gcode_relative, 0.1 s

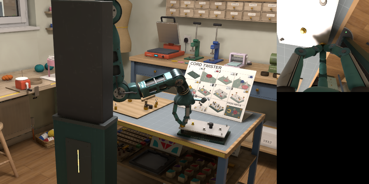R 296 -285 70, -1 0 -100, -93 37 1, 4, tips 0 -10 152, 9 5 152, -9 5 152. Base. Camera -1104 -643 651, 88 37 -29, 40 -92 2

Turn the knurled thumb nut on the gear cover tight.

G91 G1 X0.0 Y0.0 Z4.9 A-0.1 B0.1 C3.7 S6.5
